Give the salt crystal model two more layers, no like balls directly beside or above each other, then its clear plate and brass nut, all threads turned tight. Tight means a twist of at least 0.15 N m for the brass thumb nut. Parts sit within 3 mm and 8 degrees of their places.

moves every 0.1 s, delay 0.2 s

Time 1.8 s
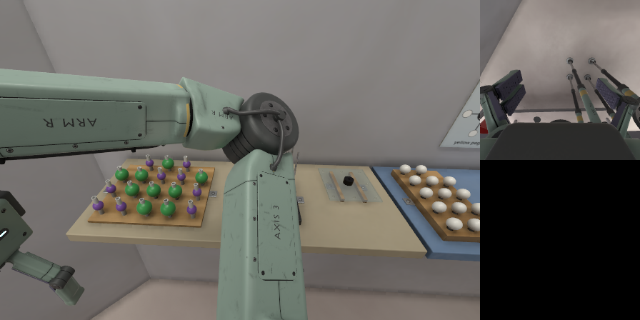C536 R433575283500600500600500490120e508541326

hold
R500497500
R500490500e500491500
R500482500e500482500
R500475500e500476500
R500474500e500476499
R500475500e500477499
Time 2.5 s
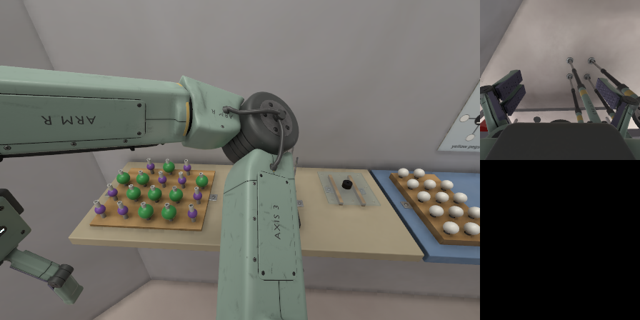C536 R433574283500600500600500490120e508541326

R500481500e500480500
R500489500e500485502
hold
hold
hold
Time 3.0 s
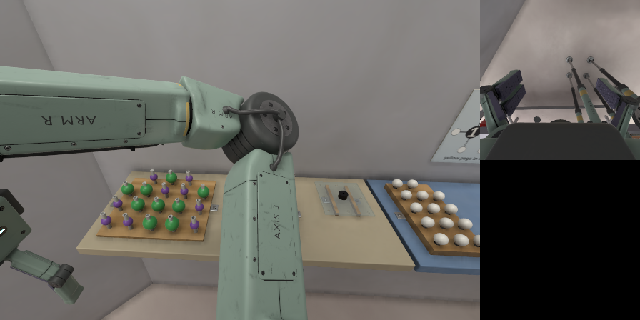C536 R433576283500600500600500490120e508542326

hold
R501500501500500500460
R503501505500501500460
R507503511500501500460
R514506521500502500460
R520509530500503500460
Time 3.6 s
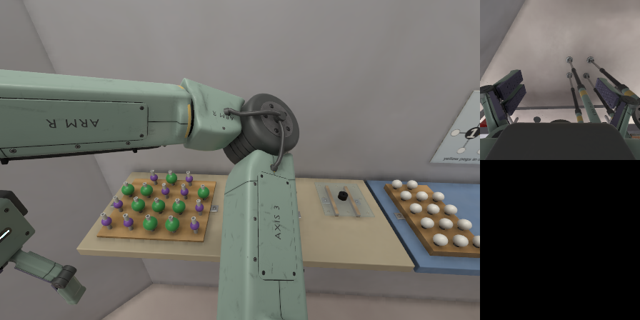C536 R434576284500600500599500489114e510543326

R525512538500505500460e538519501
R529513544500505500460e549511493
R531514546500505500460e551507488
R532514547501505500460e549502483
R532515547501506499460e544502482
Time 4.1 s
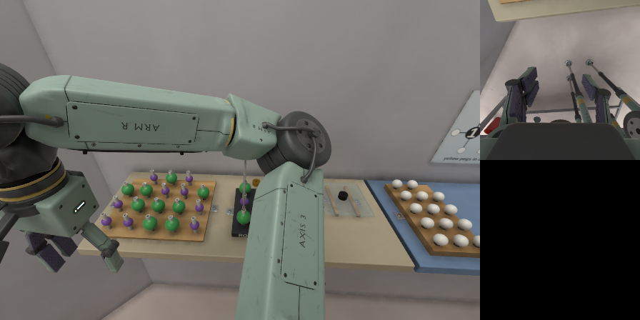C536 R446581302499600499599500483070e531550325

R531514546501506499468e539497479
R531514547500505500500e533502482
R530514547501505500500
R529516545501505500500e522507488
R526518539501505500500e519499486
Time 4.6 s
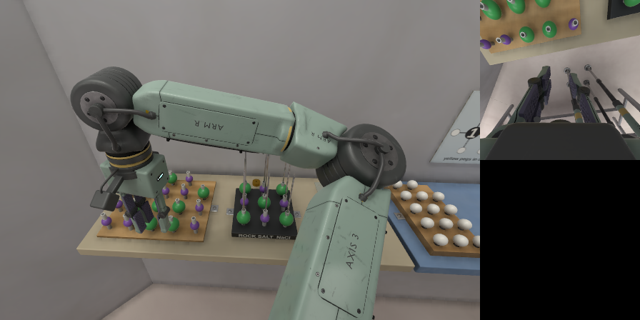C536 R462589326500600499597500474025e550552316

R518522527501505500500e512501491
R510525516501504500500
R503523507
R501516502500502500500
R500508499
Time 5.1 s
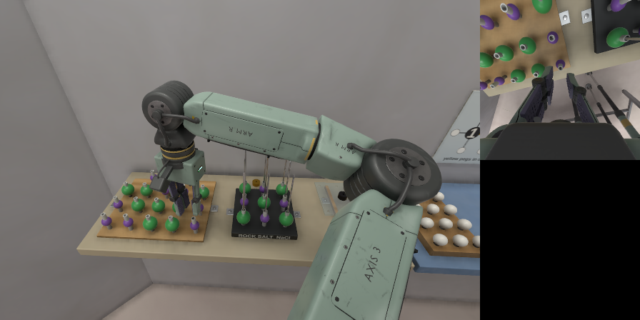C536 R472600341500600500594500466024e557556313

R500505499
hold
hold
hold
R500504500
